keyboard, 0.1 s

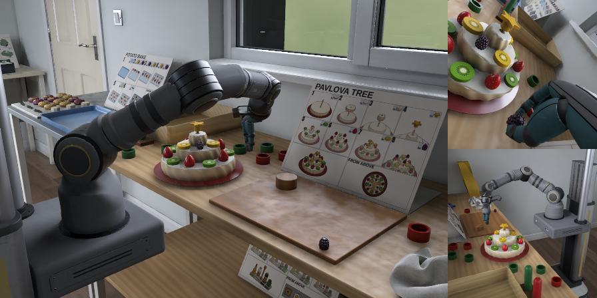R 69 403 1222, 0 100 -1, -22 1 98, 9, tips 13 24 104, 13 52 105, 5 38 53. Base. Camera 515, 0 32 95, 100 1 0

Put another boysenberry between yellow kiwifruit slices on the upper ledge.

> a15 r4 w16 q4 x9
